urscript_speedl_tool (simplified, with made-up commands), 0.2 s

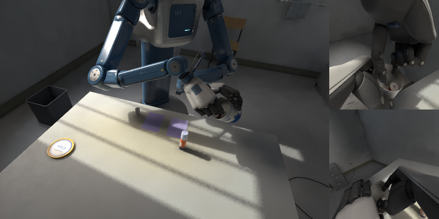R 285 512 618, 67 73 16, 23 0 -97, 17, tips 21 38 177, 23 92 178, 8 62 106, -14 57 94, -30 55 84. L 335 547 633, 56 60 -57, -57 78 26, 97, tips 20 -13 177, 30 -133 180, 5 -128 178, -17 -129 173, -39 -131 153. Camera 717, 4 66 75, 100 -6 0

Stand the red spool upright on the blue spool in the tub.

right: speedl(in_tool([-0.039, -0.006, -0.199, -0.02, -0.04, 0.05]), a=5)
right: rq_move(213)
right: set_thumb([0.004, -0.012, -0.003])
right: set_index([0.002, 0.013, 0.001])
right: set_middle([0.000, 0.000, 0.000])
right: set_ring([0.000, 0.000, 0.000])
right: set_little([0.000, 0.000, 0.000])
left: speedl(in_tool([0.001, 0.000, -0.001, 0.00, 0.00, 0.00]), a=5)
left: rq_move(102)
left: set_thumb([0.005, 0.001, 0.000])
left: set_index([0.000, 0.000, 0.000])
left: set_middle([0.000, 0.000, 0.000])
left: set_ring([0.000, 0.000, 0.000])
left: set_little([0.000, 0.000, 0.000])
